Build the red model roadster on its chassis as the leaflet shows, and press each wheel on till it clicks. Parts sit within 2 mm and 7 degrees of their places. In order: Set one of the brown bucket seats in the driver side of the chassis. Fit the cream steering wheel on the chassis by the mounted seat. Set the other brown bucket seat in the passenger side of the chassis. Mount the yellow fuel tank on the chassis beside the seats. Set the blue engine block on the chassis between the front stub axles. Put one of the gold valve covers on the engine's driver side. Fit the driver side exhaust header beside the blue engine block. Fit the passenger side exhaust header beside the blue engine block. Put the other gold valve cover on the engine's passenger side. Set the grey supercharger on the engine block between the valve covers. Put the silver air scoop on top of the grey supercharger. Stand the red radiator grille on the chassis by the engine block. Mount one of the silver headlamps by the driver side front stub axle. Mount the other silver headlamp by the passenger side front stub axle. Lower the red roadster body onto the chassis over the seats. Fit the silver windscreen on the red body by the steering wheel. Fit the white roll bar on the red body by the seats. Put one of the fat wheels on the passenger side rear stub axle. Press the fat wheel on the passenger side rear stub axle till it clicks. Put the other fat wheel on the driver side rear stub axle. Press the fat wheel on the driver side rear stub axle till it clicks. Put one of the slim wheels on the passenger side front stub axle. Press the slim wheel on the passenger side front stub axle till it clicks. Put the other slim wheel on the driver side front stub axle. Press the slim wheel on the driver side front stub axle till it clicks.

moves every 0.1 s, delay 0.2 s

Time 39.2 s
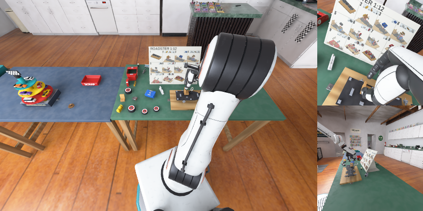C552 R537649412482598489505512599010t522544676i522588678m509562605r486557593l470555584e530535298

R434505501490498498500t500503499i500497499
R435504501491499498500t501507498i501493498m500500496r500501496l500501497
R435504500492499498500t500498500i500502500m500500501r500500499l500501500
R435505500495498497500t500501500i500499500m500500499l500501500
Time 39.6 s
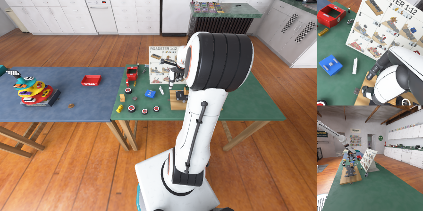C552 R509651412486596474504527596003t522548675i523583677m509562603r486557592l470556583e523536303

R435505499497498497500t500505499i500496499m500500497r500500497l500500498
R434505498499499497500t501510498i501490498l501501496
R436505498502499497500t499498501i499504501m500500503r500500502l500499502
R435505498505499498500t499496501i499504501m500500504r500500504l500499503
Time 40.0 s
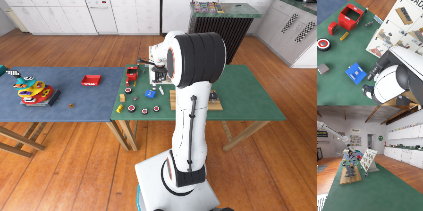C552 R484653412492595470504531595000t522552674i523579676m509562601r486557590l470556581e514539309

R435505497506499498500t499494502i499508502r500500503
R435506497507499498500m500500501r500500501
R436506497507499498500
R438506497507499498500
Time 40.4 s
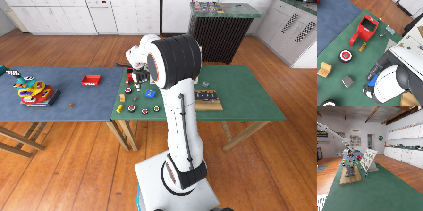C552 R452657412498598478504522598006t521547676i522586678m509562605r486557593l469555584e504541311

R446507497506499499500
R456509498505499499500
R473511498503500500500
R487511499502500501500
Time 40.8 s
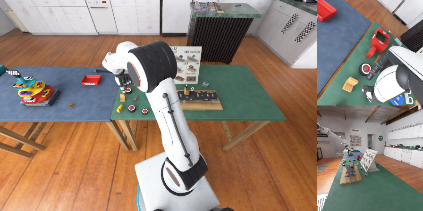C552 R432660411501599485503515599006t521546676i522586678m509562606r486557594l469555584e492547314

R497506500
hold
hold
hold
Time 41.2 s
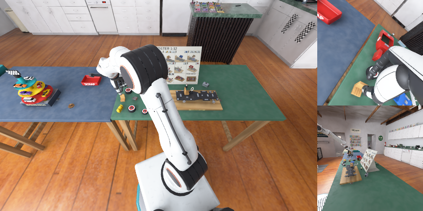C552 R428663411501599487503513599006t521546676i522586678m509562606r486557594l469555584e490548315

hold
hold
R502499500
R503499500
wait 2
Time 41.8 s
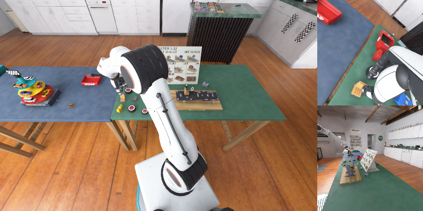C552 R428663411501599487503513599006t521546676i522586678m509562606r486557594l469555584e490548315

hold
R500507498
R500515498
R501517498
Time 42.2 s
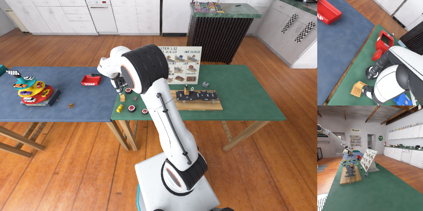C552 R428665411501599487503513599006t521546676i522586678m509562606r486557594l469555584e490549315

R501513499500500500500t500503500i500498500
R501508499t500505500i500496500
R501504499t500505500i500496500
R501500499t500504500i500496500
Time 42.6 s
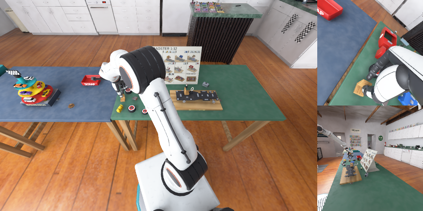C552 R428671411501599487503513599002t521550676i522584678m509562606r486557594l469555584e488551317

Rt500504500i500496500
R501499500t500504500i501495500
Rt500501500i501495500
Rt500503499i500496499m500500499r500500499
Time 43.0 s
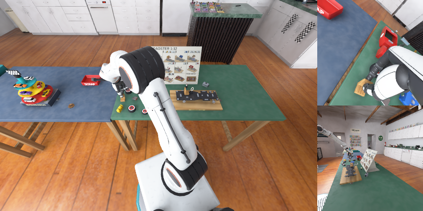C552 R428671411501599487503513599000t521553677i523580678m509562606r486557594l469555584e488551317

Rt501508497i501493497m500500496r500501496l501501497
Rt501513495i502490495m500499495r500500496l501501496
Rt501512496m500500495r500500496
R502497499t501512496i502488496m500500495r500500496l501501497
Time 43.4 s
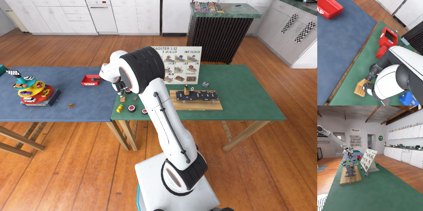C552 R428671411501599487503513599000t522554676i523579678m509562602r486557590l470556582e488551317

R506486499499499499500t501511497m500500496r500500496l501501497
R512474499497497497500m500500496r500501496l501501497
R527468499494494493500m500500496r499501496l500501497
R543470498491491490500
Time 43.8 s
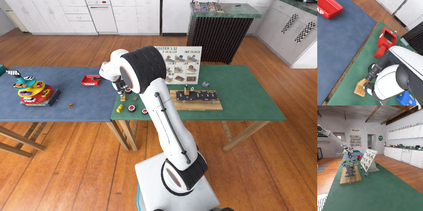C552 R432664410505599484500516599000t522554676i523579678m509562596r486558585l470558577e490549316

R553474498488488489500m500500496r499501496l500501497
R557478498485485490500
R556484498484483492500m500501496r500501497l500501497
R555487498484481495500
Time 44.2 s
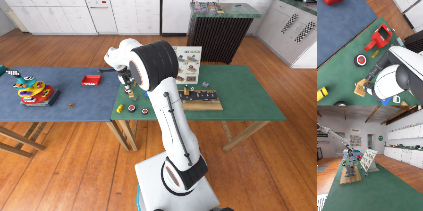C552 R455654409524592470485534593000t522554676i523579678m509562592r486558581l469559574e498545315

R553490497484480498500m500502498r500502499
R553491497484479500500
R552492496486478504500
R552493495488478507500
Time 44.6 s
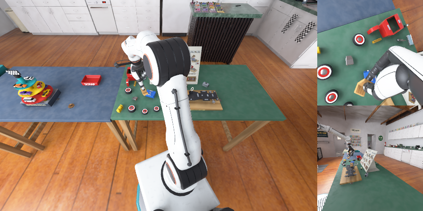C552 R476649407536584461463552577000t522554676i523579678m509564589r486560580l469559572e505545318

R552493495491478509500
R552493495493478511500
R553494494496478513500
R554495493500479514500
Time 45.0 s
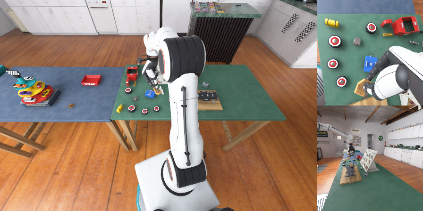C552 R501646405538585463430552549000t522554676i523579678m509564589r486560580l469559572e515544319

R555495493503479515500
R555495492506480515500
R557496492508482513500
R556498492509483512500
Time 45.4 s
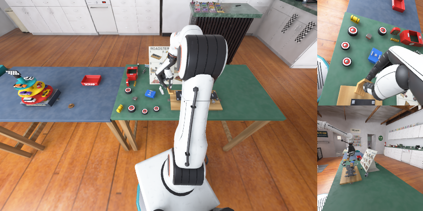C552 R524645403527594481409531526000t522554676i523579678m509564589r486560580l469559572e526542316

R551500493509486510500
R545503493508490507500
R532509495506493504500
R519515497503496502500
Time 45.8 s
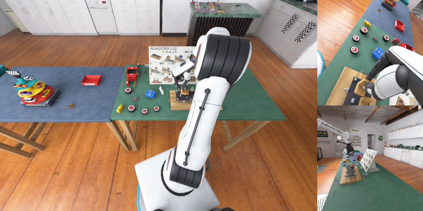C552 R542646402516599497402516512000t522554676i523579678m509564589r486560580l469559572e535541313

R508517498501498500500
R501514499
R499510499
R500506499
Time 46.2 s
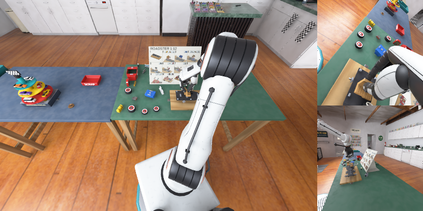C552 R547653401514599501401514509000t522554676i523579678m509564589r486560580l469559572e538543315

R500502499
R500500499
hold
hold
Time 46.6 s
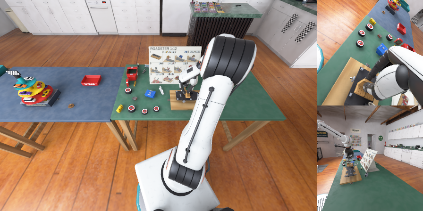C552 R547654401514599501401514509000t522554676i523579678m509564589r486560580l469559572e538543316

hold
hold
R499499499
R498499499
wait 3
R500500498500500501500
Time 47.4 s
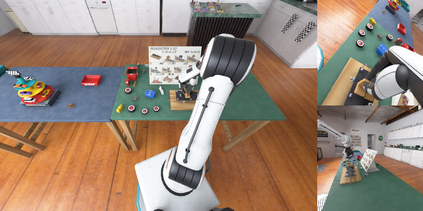C552 R547654401514599501401514509000t522554676i523579678m509564589r486560580l469559572e538543315

R501501498500500503500
R501503499501500503500
R501504499
R499504499
R499503499
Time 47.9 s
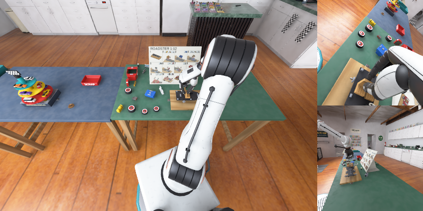C552 R547656401511599501401511509000t522554676i523579678m509564589r486560580l469559572e539544316

R500503499
R500503499
R500504499
R499504499
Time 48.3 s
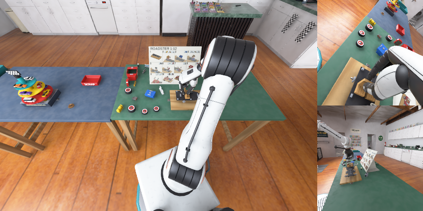C552 R547657401511599501401511509000t522554676i523579678m509564589r486560580l469559572e540544317

hold
R500499499
hold
Rt502512496r499501499
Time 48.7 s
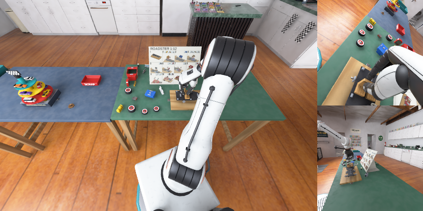C552 R547658401511599501401511509000t522554676i523579678m509564589r486560580l469559572e540544317

hold
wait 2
R499499498t501507498i501493498
Rt500501500i500499500
Rt500499500i500501500
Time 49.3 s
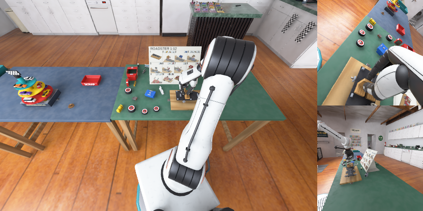C552 R547657401511599501401511509000t522554676i523579678m509564589r485561579l469560572e540544317

R500499499t500498500i500501500
Rt500498500i500502500
Rt501498500i500502500
Rt500495500i499505500m500498504r500498503l501498503
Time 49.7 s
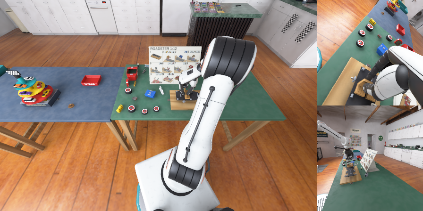C552 R547657401511599501401511509000t521552676i523581678m509565589r485561579l469560572e540544317

Ri499505500m500499505r500499505l500498505
Rm500498510r501496507l501497508
R499496499t500498500m499500507r500498508
R497488499499500499500m499502506r500500505l500500504
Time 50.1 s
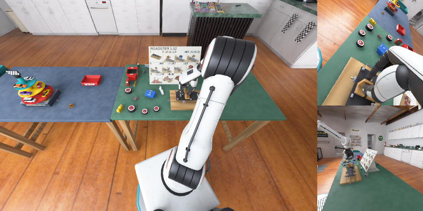C552 R547657401511599501401511509006t521547676i522586678m509563595r486559585l469557577e540544317

R490482499497502498500t500496500i499503500m500500503r500501505l501500502
R476486498493506496500t500491500i499509500m500500503r500500503l501500502
R464493497488509493500t500486500i499514500r500500503l501499503
R454499497485512489500t500484500i499517500m500500502r500499502
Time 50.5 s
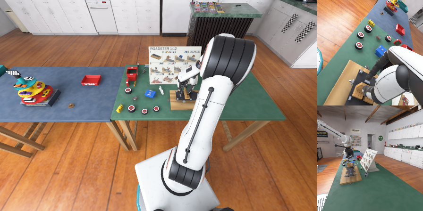C552 R540652400515599493402516514016t521541676i522592678m509563603r486557592l470556582e536543315

R450503497484515487500t500485500i500515500m500499502
R450505496485517485500t500491500
R453505496488519483500m500499501
R455505496491519482500
